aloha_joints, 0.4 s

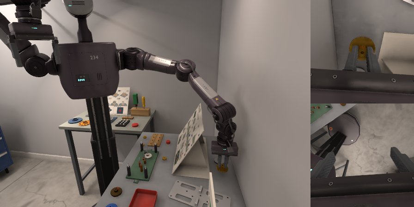R joints 170 31 -121 117 -80 65 125, 332 -134 606, 0 0 -100, 59 -81 0, 110. L joints 70 57 -112 49 -55 14 59, 451 564 77, -4 2 -100, -49 -87 0, 16. Torso joints 937. Base. Camera 1027 83 622, -92 26 -30, 28 96 -5
[1.227, 0.999, -1.951, 0.852, -0.964, 0.243, 1.025, 0.14, 2.974, 0.544, -2.119, 2.038, -1.404, 1.141, 2.181, 1.00, 0.937, 0.000, 0.000, 0.000]

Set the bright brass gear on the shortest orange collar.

[1.318, 0.672, -2.041, 0.621, -1.214, 0.267, 1.073, 0.00, 2.976, 0.545, -2.115, 2.040, -1.404, 1.142, 2.184, 1.00, 0.937, 0.000, 0.000, 0.000]
